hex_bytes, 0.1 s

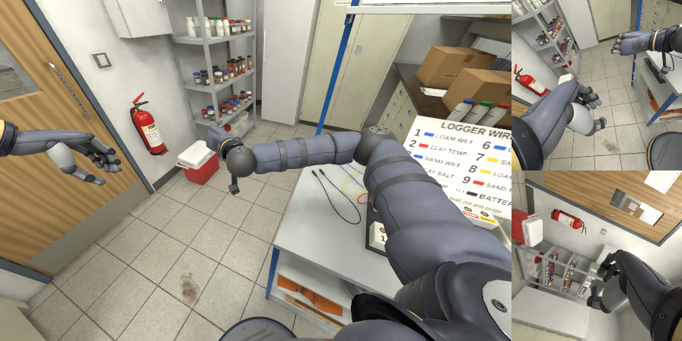R -101 313 508, 18 26 95, -97 -8 21, 15, tips 17 26 106, 17 68 108, 6 43 74, -10 40 66, -21 39 59. L -336 266 277, 33 94 -6, -19 0 -98, 26, tips 15 -26 124, 21 -67 125, 4 -67 125, -12 -68 122, -28 -70 109. Base. Head -19 43. Camera 569, 0 68 73, 100 0 0

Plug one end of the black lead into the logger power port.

800800800800800800D91800800800800800800800800800800800800800800800800800800800800800BB3800800800800800800800800800800800800800800800800800769800800
